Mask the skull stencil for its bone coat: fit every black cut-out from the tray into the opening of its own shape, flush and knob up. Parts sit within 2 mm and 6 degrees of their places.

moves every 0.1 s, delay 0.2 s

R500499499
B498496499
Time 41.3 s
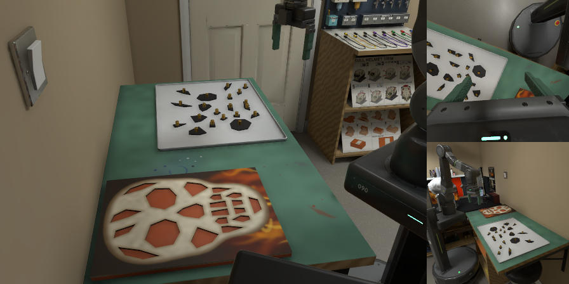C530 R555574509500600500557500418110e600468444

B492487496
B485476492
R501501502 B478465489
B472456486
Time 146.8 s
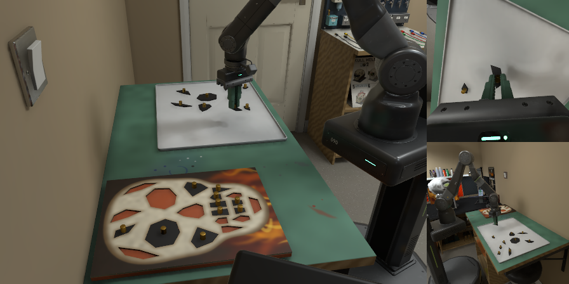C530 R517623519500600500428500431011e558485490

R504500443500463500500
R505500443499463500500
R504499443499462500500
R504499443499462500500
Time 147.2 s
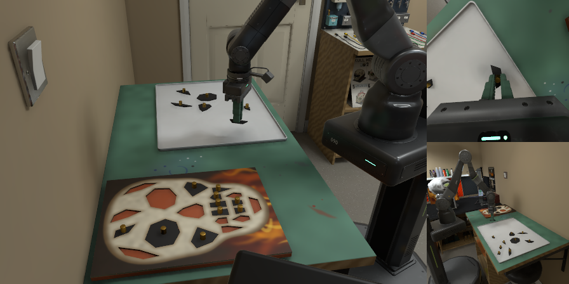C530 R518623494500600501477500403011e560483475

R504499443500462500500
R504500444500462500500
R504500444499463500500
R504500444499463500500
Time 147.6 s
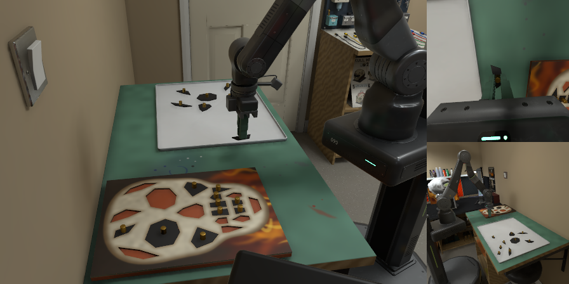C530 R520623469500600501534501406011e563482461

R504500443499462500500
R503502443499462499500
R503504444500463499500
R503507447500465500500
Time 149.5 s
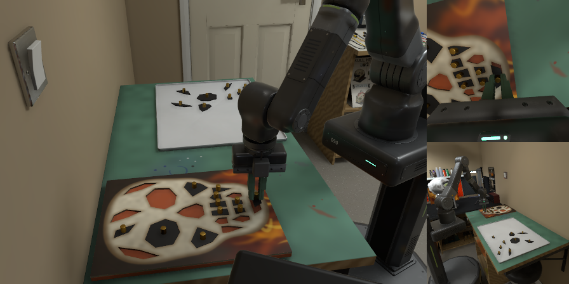C530 R524629415500600500600500504011e567490431

R500504501
R501508501
R501510501
R501509500
R500506500
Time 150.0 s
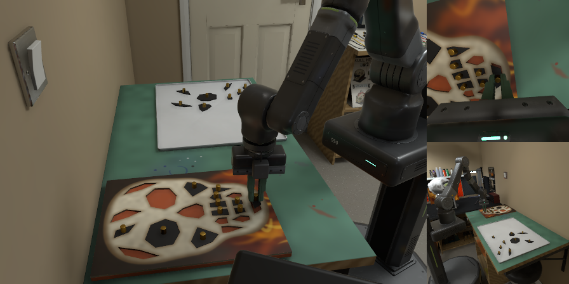C530 R524632416501600500600499504011e565492430

R501504501
hold
hold
R500500500
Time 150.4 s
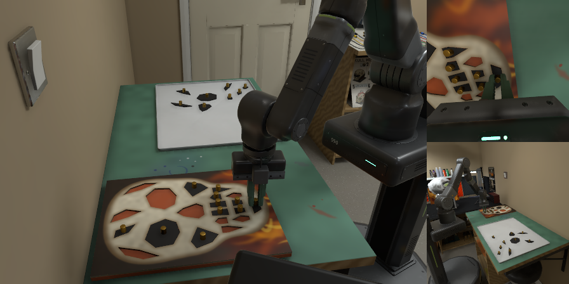C530 R524634416501600500600499504011e564493429

hold
R501500500500500500510
R501500500500500500507
hold
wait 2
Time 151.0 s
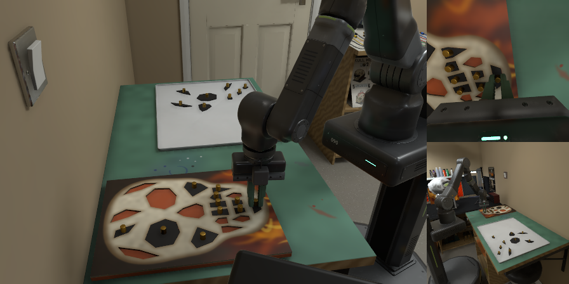C530 R524635415501600500600499504016e564494429

R500499501
hold
hold
hold
hold
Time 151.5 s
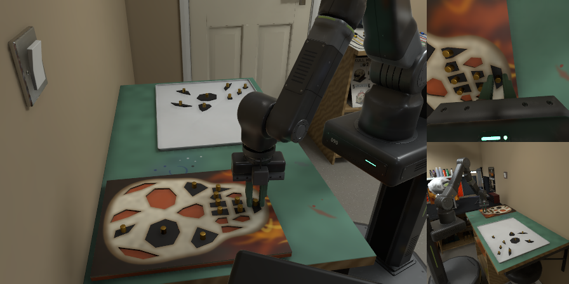C530 R524635416501600500600499504018e564494429

hold
R501495501
R501490502
R501486506500501501500
R501485513500502501509
R502485525500503500500
R502487536500504500500
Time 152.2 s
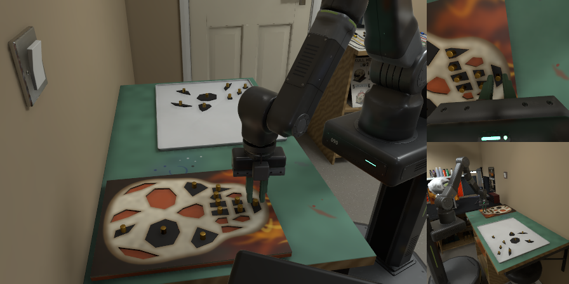C530 R524630417500600500600500503018e567490432

R503490549500506500500
R503493559500508500500
R504496564500508500500
R504499565500508500500
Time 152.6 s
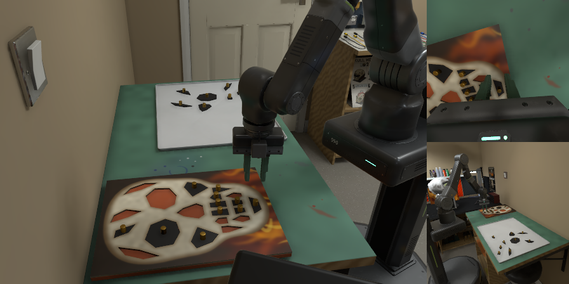C530 R525625435500600500600500496027e567484445

R504499566501509500500
R504500566501509500500
R504500566501508500500
R504499566501508500500
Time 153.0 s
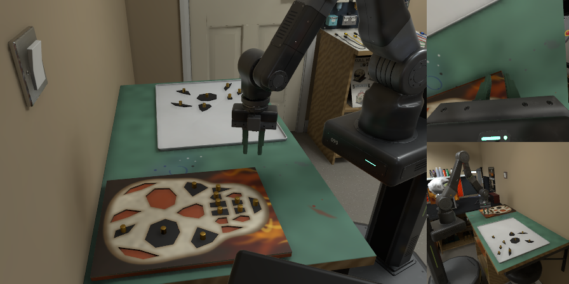C530 R526625463500600499598500482027e564482461

R504499566501509500500
R504500566501509500500
R504500567501508500500
R504500567501508500500
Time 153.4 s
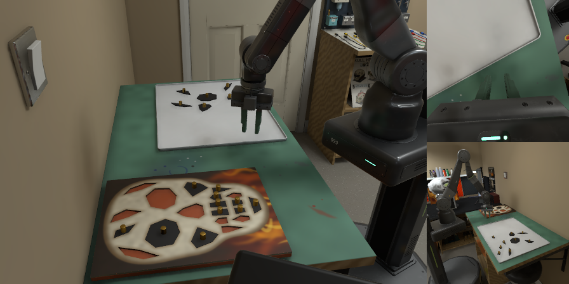C530 R527625492500600499595499470027e561482479

R503502566501508500500
R503505565501508500500
R503508564501509500500
R504509562501508500500
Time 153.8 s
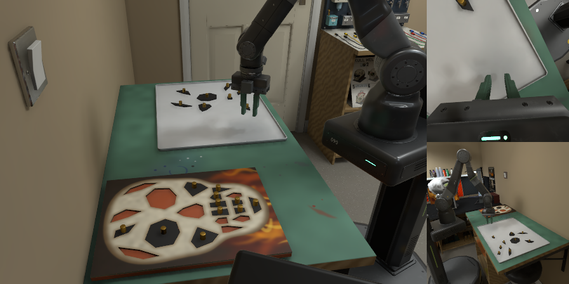C530 R528626521500600499591499458027e560485497

R503509553501507500500
R502508542501506500500
R501505529
R501503518501502500500
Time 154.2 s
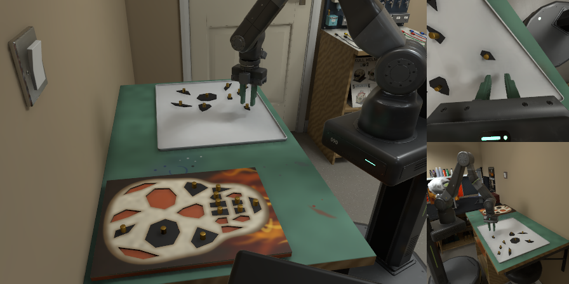C530 R529629546500600499585499448027e559491512

R501501507
hold
hold
R500500500
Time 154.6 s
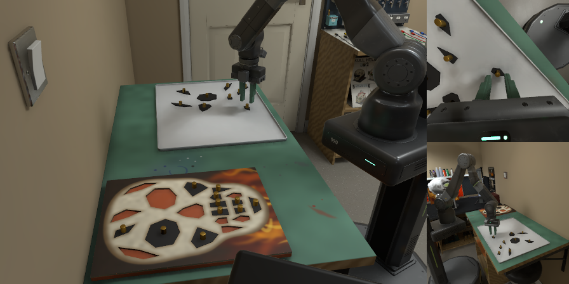C530 R529631552500600499584500446027e559492515

R500501500
R500505500
R500510499
R500512499
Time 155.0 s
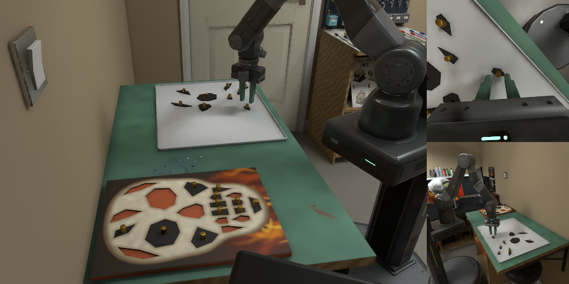C530 R529631553500600500584500446027e558493516

R501510499500500500473
R501506500
R501503500
hold
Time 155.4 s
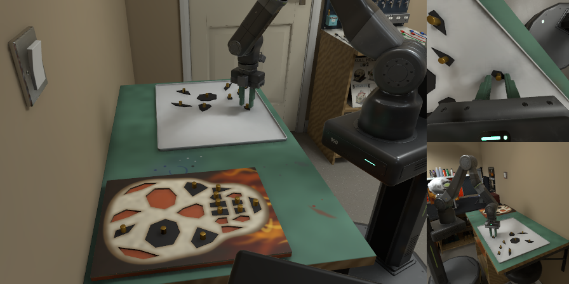C530 R529636553500600500584499446027e555496517

hold
hold
hold
hold
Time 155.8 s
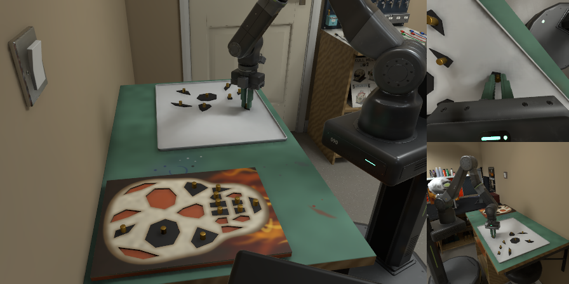C530 R529637553500600500584500446011e555496517

hold
hold
hold
R501500498
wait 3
R500493499
R500486498
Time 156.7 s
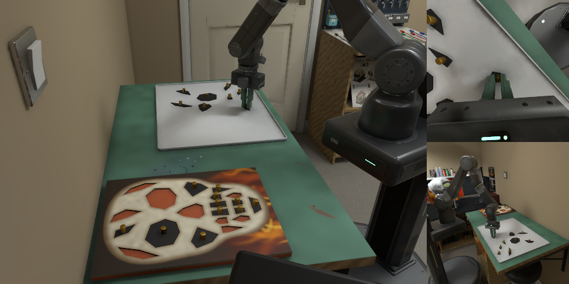C530 R529637552500600500584500446011e555496517

R500482494500502500500
R499481488500505500500
R497481476500510500500
R496482465500515500500
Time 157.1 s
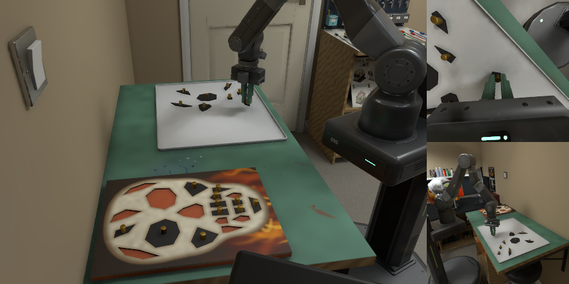C530 R529630550500600500582500443011e559491513

R494486452500520500500
R492491443500524500500
R492495439500525500500
R492498437499526500500
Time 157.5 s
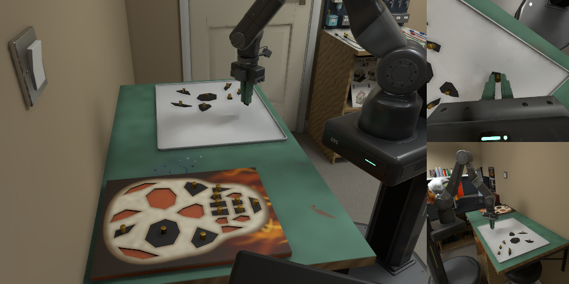C530 R526624530500600500562500422011e561485499

R492500436499527500500
R491500436499527500500
R491500436499527500500
R491500437499527501500
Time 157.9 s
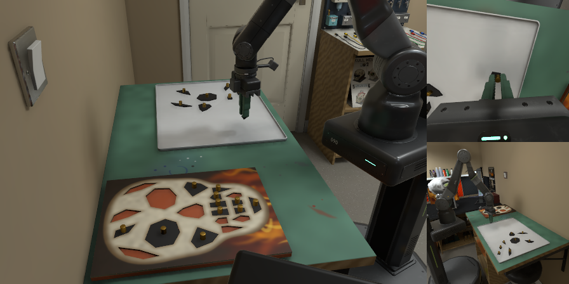C530 R523623503500600500526500404011e560483482

R492500436499527501500
R492499436499527500500
R491500436499527500500
R491501436499527500500
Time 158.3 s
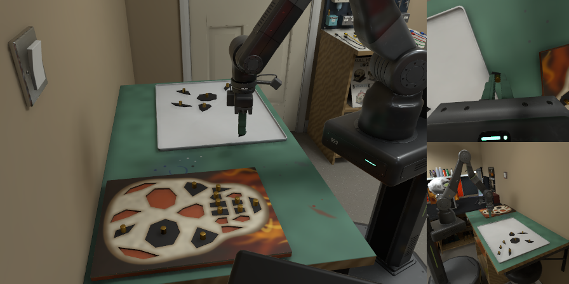C530 R519623475500600500486500401011e561483466

R491503436499527500500
R491504437499527500500
R492507440499526500500
R492509445499523500500
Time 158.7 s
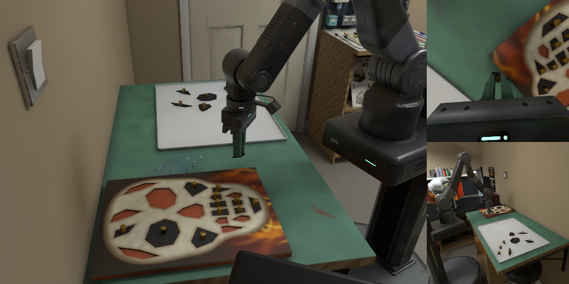C530 R515625447500600500447500415011e561486450

R494509455500519500500
R496507466500514500500
R497505480499509501500
R498503490499505501500
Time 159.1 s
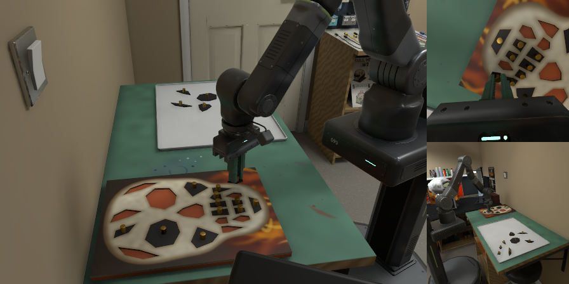C530 R513628427500600501425501434011e560491438

hold
R500500499
hold
hold
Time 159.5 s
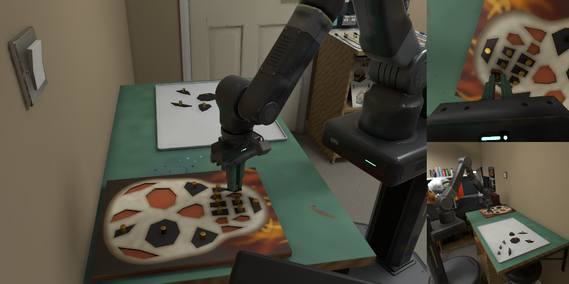C530 R512629424500600500422500437011e560492437

hold
hold
R501499502
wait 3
R500504501
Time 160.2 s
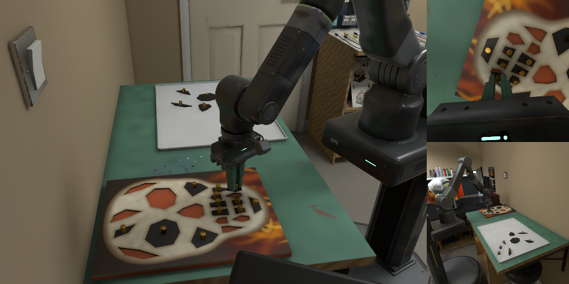C530 R512629425500600500422500437011e560492437

R500508501
R501510500
R501509500
R501507500
R501504500
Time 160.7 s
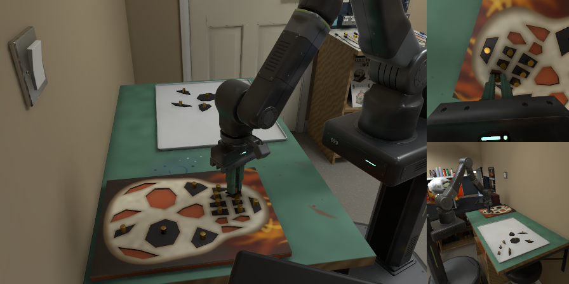C530 R512633425500600500422500437011e558495435

hold
R501500501
hold
hold
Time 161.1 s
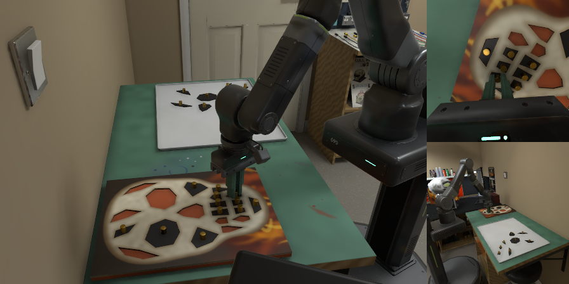C530 R512635425500600500422500437011e557495435

R501500501500500500510
R501500500500500500507
hold
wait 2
R500499501
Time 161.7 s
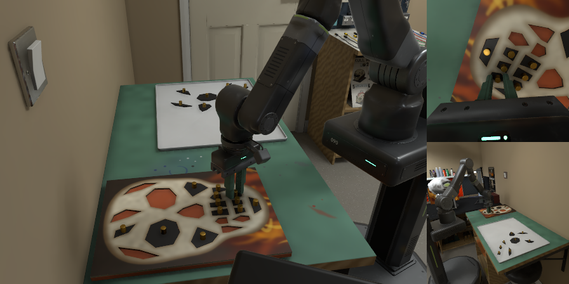C530 R512635425500600500422500437021e557495435

hold
hold
hold
hold
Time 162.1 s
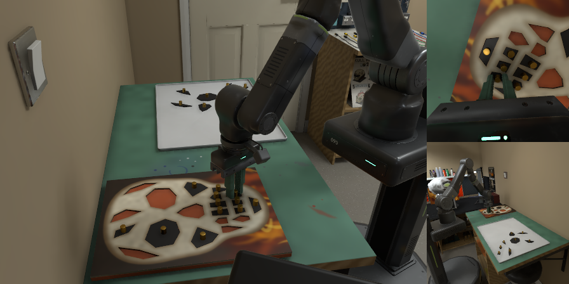C530 R512635425500600500422500437018e557495435

hold
R501495500
R501490501
R500486506500499500500
R499485512500497500509
R497485523500494500500
R495486535500491500500
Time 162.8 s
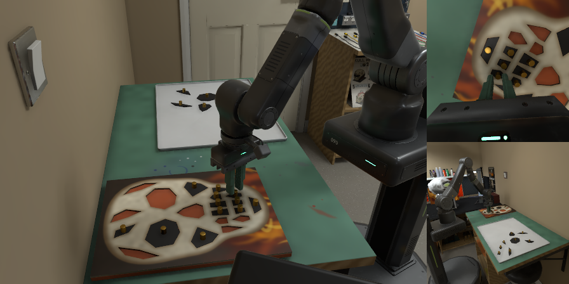C530 R512630427500600500424500435018e559492438

R493490547500488500500
R491493556500486500500
R491497561500485500500
R491498562501485500500
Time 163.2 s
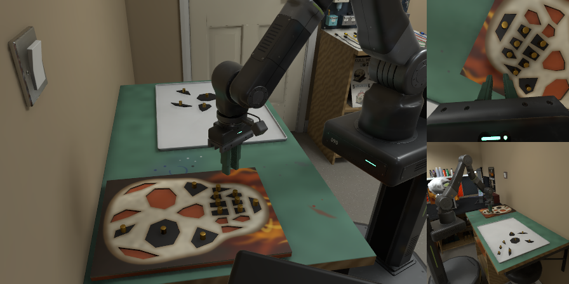C530 R509625443500600500434500425027e558488450

R491499562501484500500
R490499562501484500500
R490500563501484500500
R491500563500484500500
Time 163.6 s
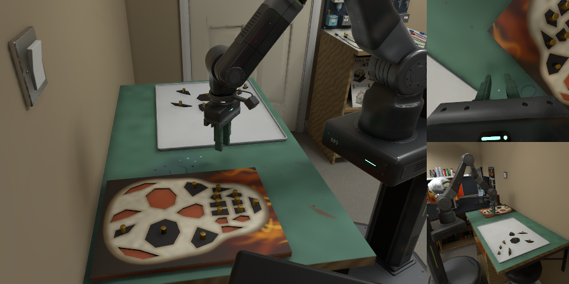C530 R504625470500600499453500412027e553488466

R491500562500484501500
R491499562501485501500
R491499562501485500500
R491500562501484500500
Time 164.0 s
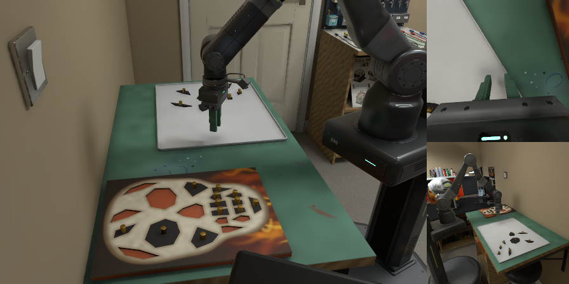C530 R500625498500600499476499403027e550491482

R491503562501484500500
R491504562501484500500
R491506561501484500500
R491508558501485501500
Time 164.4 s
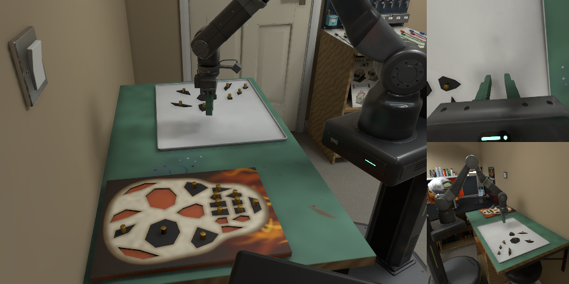C530 R495626525500600499499499400027e546497497

R493509549501488501500
R495507539500490500500
R496505526500493500500
R498503515501496500500
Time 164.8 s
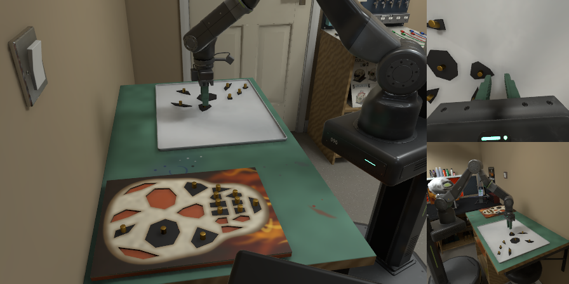C530 R491630548500600499520499402027e542505510

R500501506
R501499502
hold
hold
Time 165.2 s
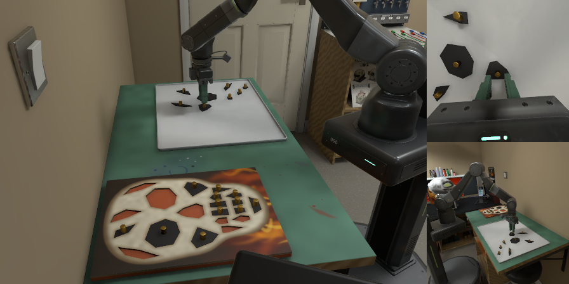C530 R490631555501600500525500403027e542508513

hold
hold
R501499499
R501499498
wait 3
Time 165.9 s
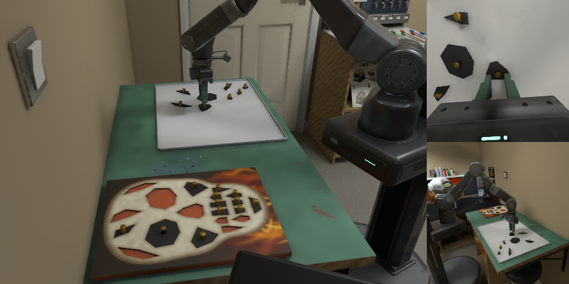C530 R490631554501600500525500403027e542507512

R501504500
R501509500
R501512500
R501510500500500501473
R501506500
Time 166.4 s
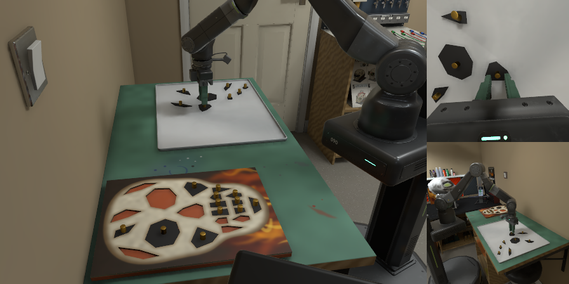C530 R490634554500600500525500403027e540510513

R501502500500500500500
hold
hold
hold
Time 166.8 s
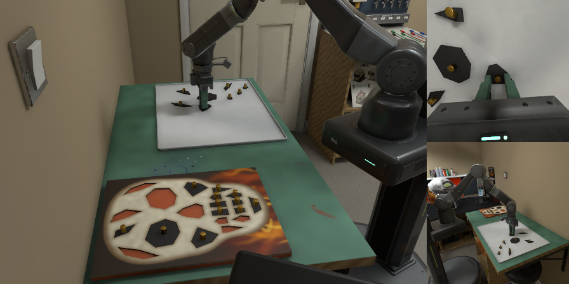C530 R490636555500600500525500403013e540511514

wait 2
R501493499
R501486498
R500481494500501500500
R500480488500503500500
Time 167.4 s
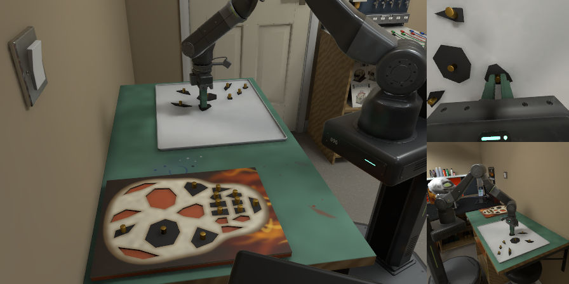C530 R490635554500600500525500403011e541509513

R501481476500506500500
R501482464500509500500
R499486452500512500500
R499490443500514500500
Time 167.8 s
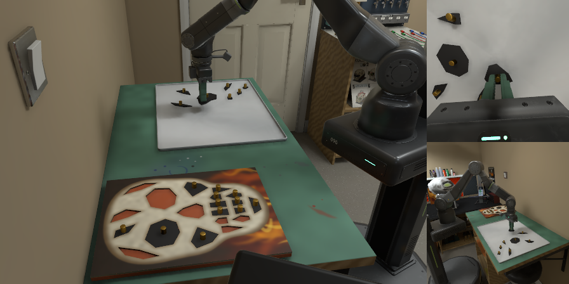C530 R490627547500600500519500402011e544502506

R499495437499515500500
R499498436499515500500
R499499436500515500500
R499499436500516500500
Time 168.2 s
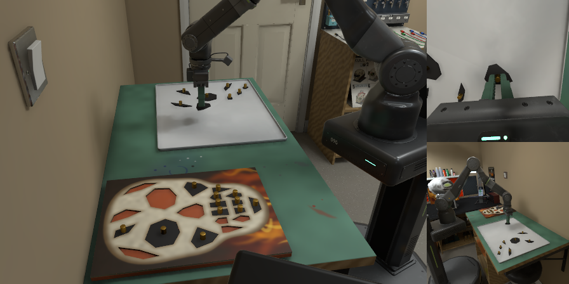C530 R489623522500600500497500400011e545496491

R499499435499516500500
R499499436499516500500
R499499436499516500500
R499499436499516501500
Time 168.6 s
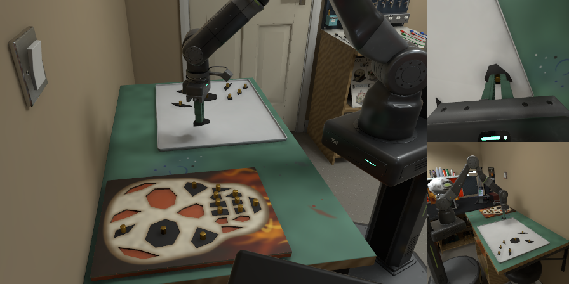C530 R489623493500600500474500404011e546494475

R499499435500516501500
R499499435500516500500
R499500436499516500500
R499501437499516500500
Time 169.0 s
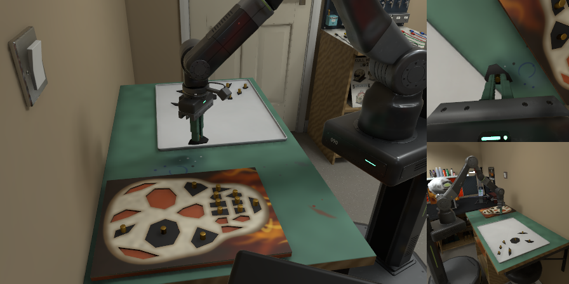C530 R488623465500600501451500413011e548494459

R499502436499516500500
R499504436499515500500
R499506439500515500500
R499507445500514500500
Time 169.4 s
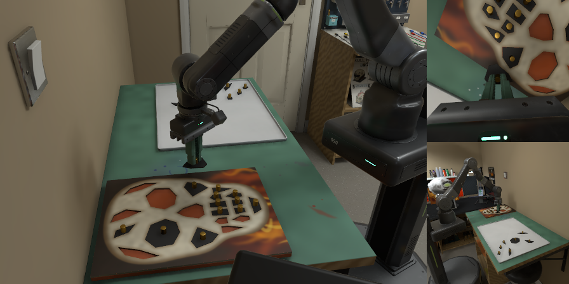C530 R488624437500600500432500427011e549498444

R499508456499511501500
R500508467499508501500
R500505480499505500500
R500503490500503500500
